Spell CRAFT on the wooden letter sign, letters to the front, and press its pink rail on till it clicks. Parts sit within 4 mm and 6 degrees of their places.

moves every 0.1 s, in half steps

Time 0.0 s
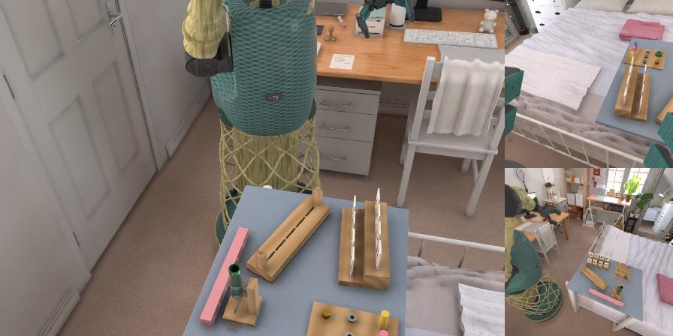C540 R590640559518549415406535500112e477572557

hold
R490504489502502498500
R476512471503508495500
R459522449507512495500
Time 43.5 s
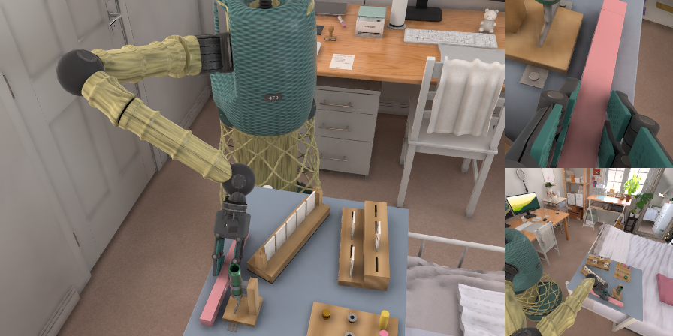C540 R475744435483578440404500528028e387642512

R500496502500500500490
R500478500
R502452502500502500500
R506426511500506500500
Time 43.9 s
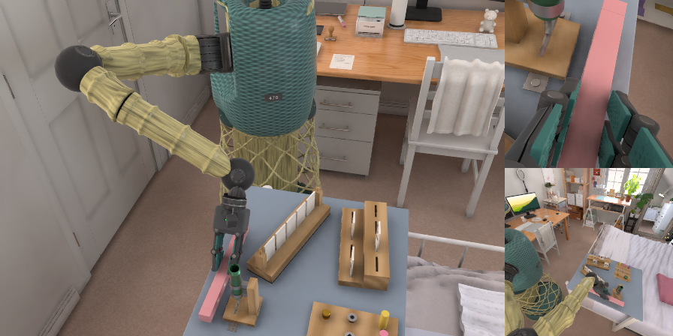C540 R475739435483578440404500528028e386639513

R511412525500510500500e500458518
R523418547500514502500e510460513
R533434566500516502500e523456509
R543448579500518502500
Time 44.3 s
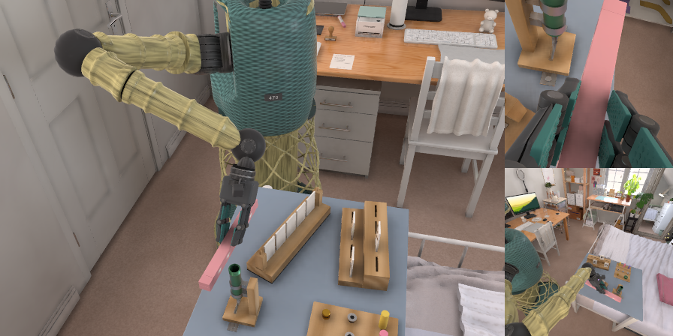C540 R480722446476578442407500538028e388630516

R552460584500518500500
R563470578500520500500
R576478564502520502500
R591484546502518502500
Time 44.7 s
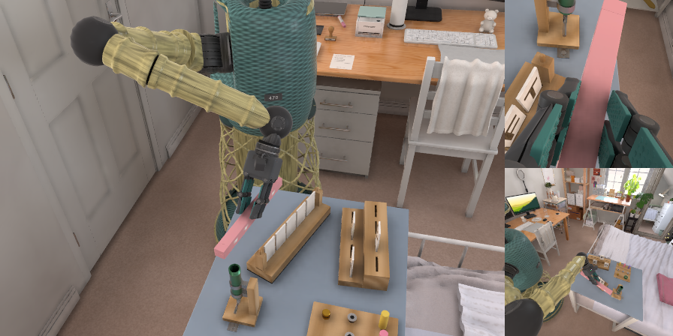C540 R494715462468578446414500550028e401622514

R601490528500516500500
R599498515500514500500
R592506505500510500500e599506468
R569516503500506500500
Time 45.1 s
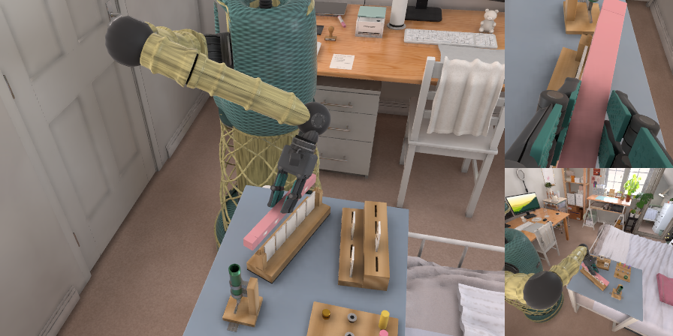C540 R514716464463578449419499558028e424620507

R543522502
R518514501
R506504501
hold
hold
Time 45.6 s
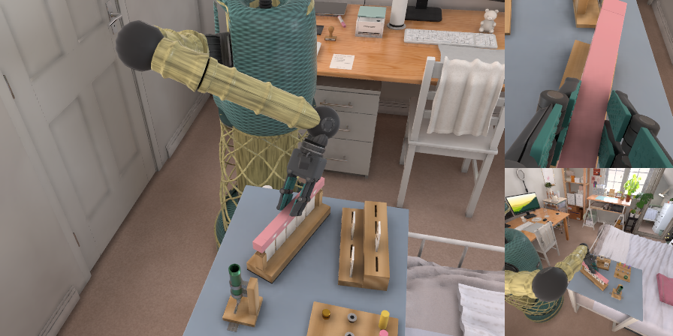C540 R518719465463578449419500559028e431622504

R500506502
R500512502
R500514500
R500512500
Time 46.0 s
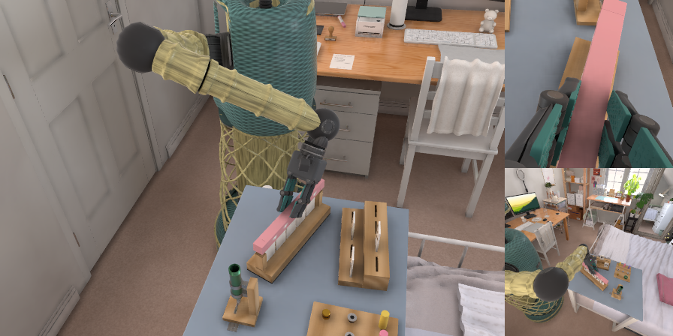C540 R518721465463578449419500559028e431623504

R500514500
R500516502
R502516502
R500516502
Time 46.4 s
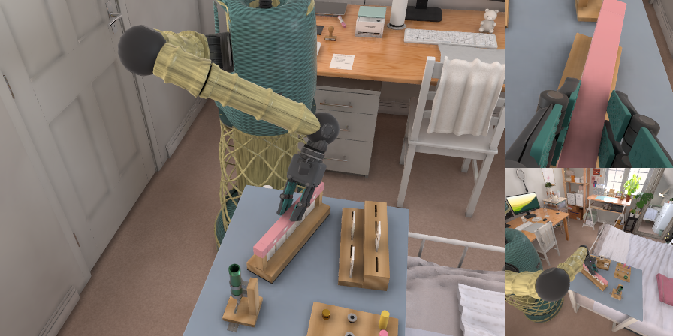C540 R518723465463578449419500559028e432624503

R500524502
R500530500
hold
R500524500
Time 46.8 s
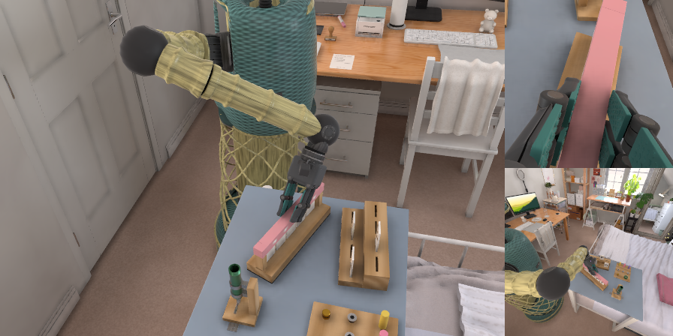C540 R518725465462577448419500559028e433625502

hold
hold
R500512500
R500506500
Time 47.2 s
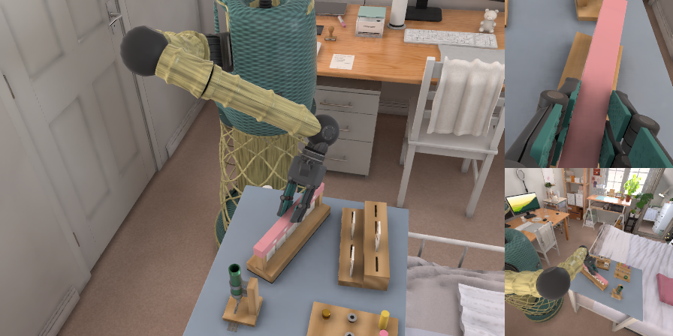C540 R518725465462577448419500559028e433625503

R500500500
R500494500
R500492500
hold
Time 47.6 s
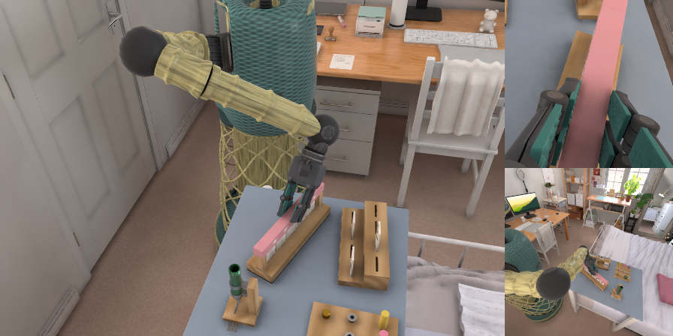C540 R518725465463578449419500559028e433625503

hold
R500494500500500498532
hold
hold
hold
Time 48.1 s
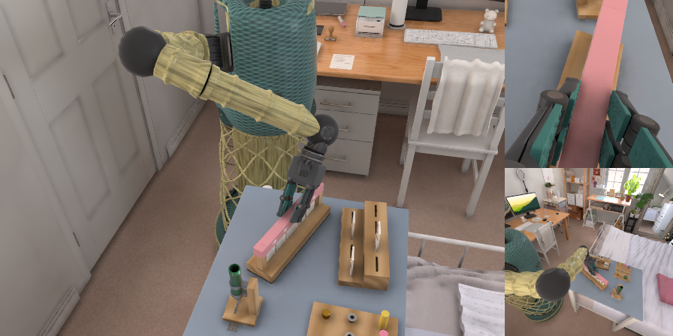C540 R518725465463578449419500559028e432625503

hold
hold
hold
hold
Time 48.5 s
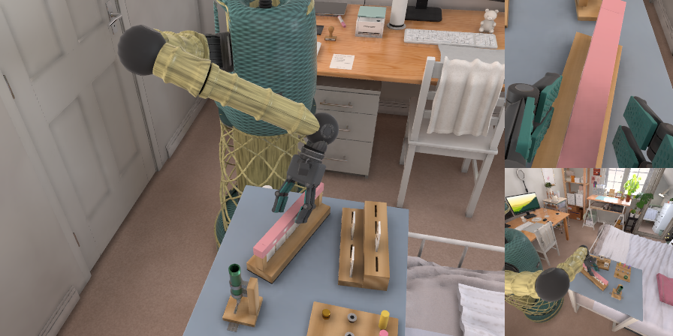C540 R518724465463578449419501559060e432624503

R500492502
R500472502
R502450502
R505432503
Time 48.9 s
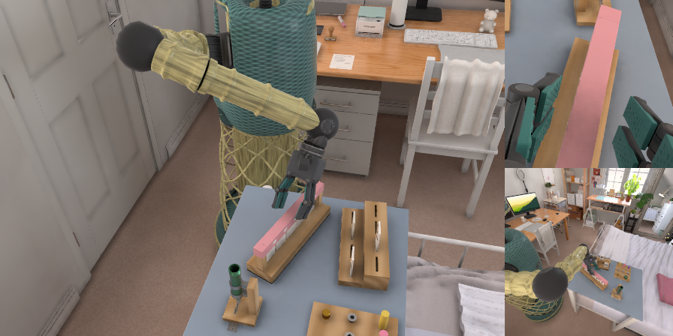C540 R518720465464578449419501559060e431621505

R512422512e493464521
R520420526e501464522
R525424533e509462523
R527434535500500502500e515464522
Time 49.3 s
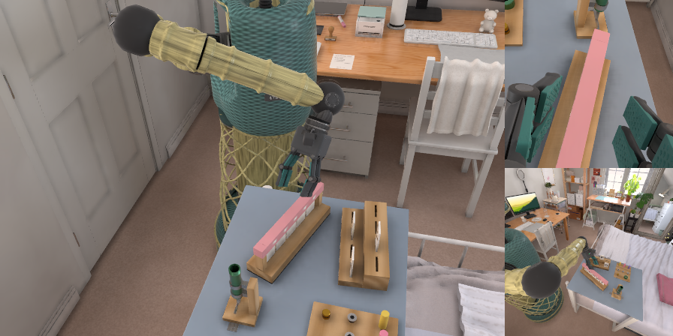C540 R521702469464578449419501559060e430613510

R524444531e515470518
R517458524
R510474515
hold
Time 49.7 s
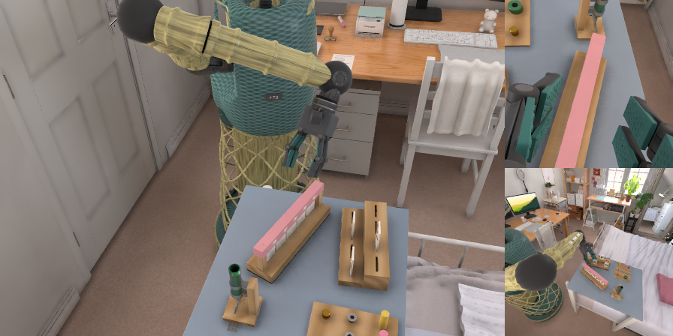C540 R525692475463578449419500559060e433608513

hold
hold
hold
hold
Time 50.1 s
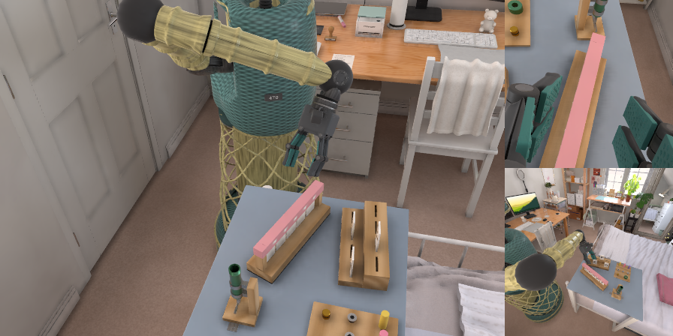C540 R525692475463578449419500559060e433608513

hold
hold
hold
hold
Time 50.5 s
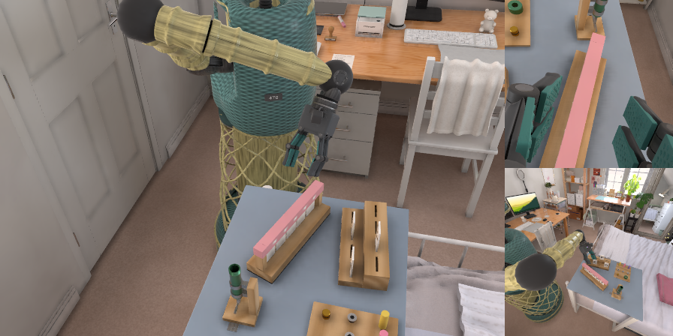C540 R525692475463578449419500559060e433608513

hold
hold
hold
hold
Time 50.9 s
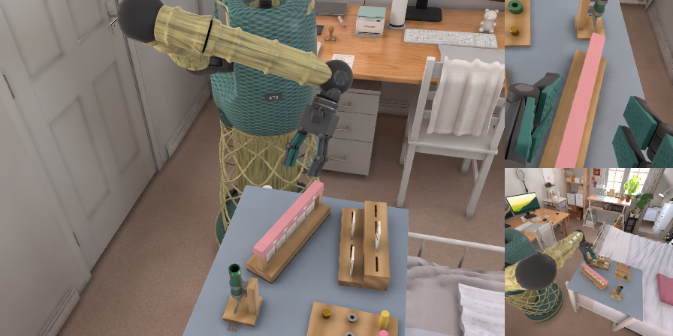C540 R525692475463578449419500559060e433608513

done
